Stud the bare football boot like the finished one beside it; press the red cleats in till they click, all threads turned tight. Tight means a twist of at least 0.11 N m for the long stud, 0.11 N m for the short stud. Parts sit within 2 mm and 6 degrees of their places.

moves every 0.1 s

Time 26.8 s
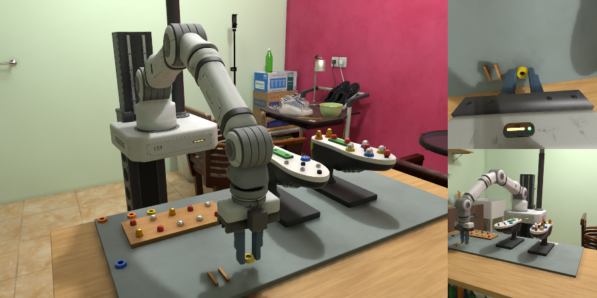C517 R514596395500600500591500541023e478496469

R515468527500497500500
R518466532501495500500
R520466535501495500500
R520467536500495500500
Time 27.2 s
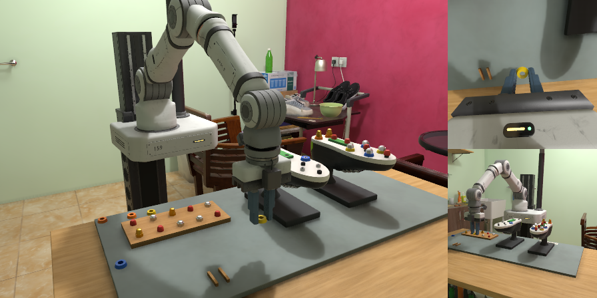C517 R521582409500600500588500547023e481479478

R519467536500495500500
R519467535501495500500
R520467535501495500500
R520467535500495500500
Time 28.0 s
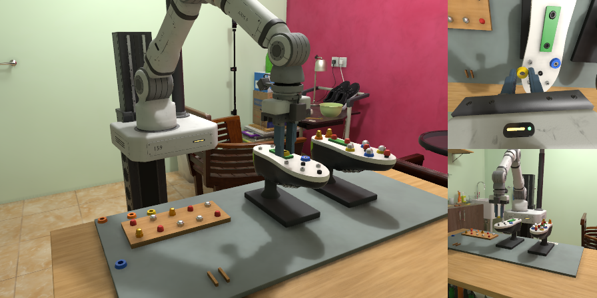C517 R538558440500600500580500559023e483456502

R510507517500497500500
R504512507500497500500
R500510501
R500505500
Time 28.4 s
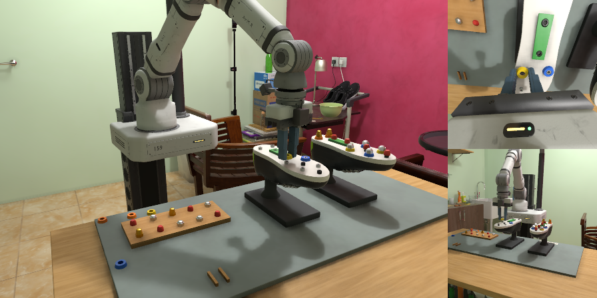C517 R539562443500600500578500562023e485456503

hold
hold
hold
R499502500
R499505500
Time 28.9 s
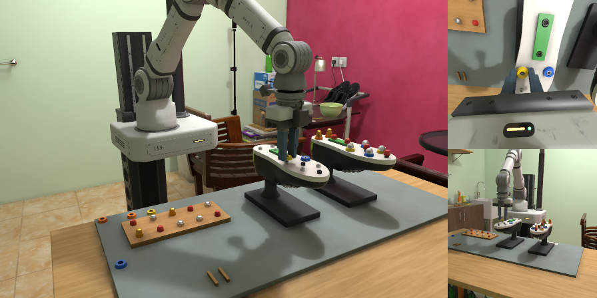C517 R539563443500600500578500562023e485456503

R499506500
R500505500
R500505500
R500505500
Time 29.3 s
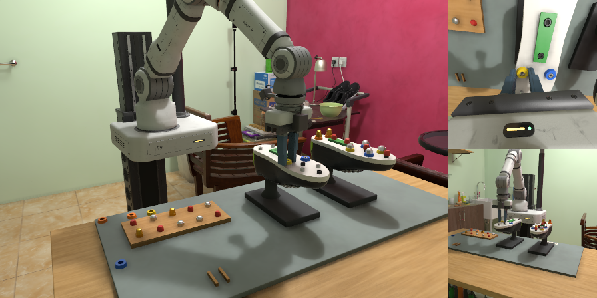C517 R539565443500600500578500562023e486457502

hold
hold
R500501500500500500510
R500501500500500500508
hold
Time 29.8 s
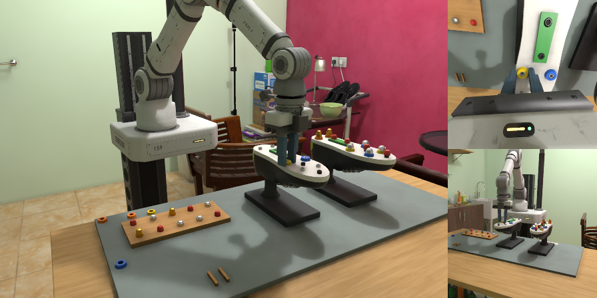C517 R539566443500600500578500562028e486458502

hold
hold
hold
R499494500
R498487500
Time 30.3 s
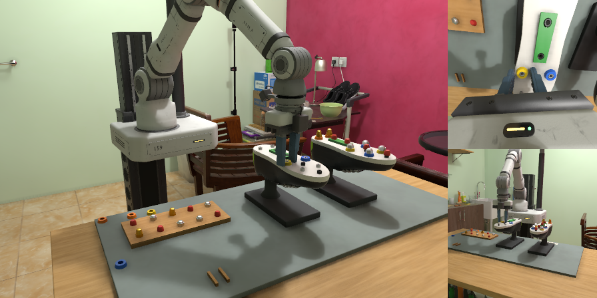C517 R539565443500600500578500562031e486457502

R495475500500501500500
R489469502500503500503
R473478504500504500500
R457494506500505500500
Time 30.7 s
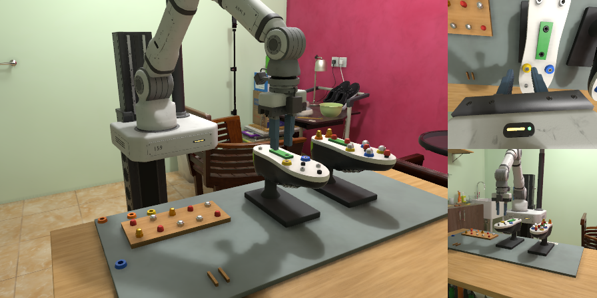C517 R533555444500600500581500559034e480451506

R450510507500505500500
R450521507500505500500
R452526507500505500500
R452526506500505500500
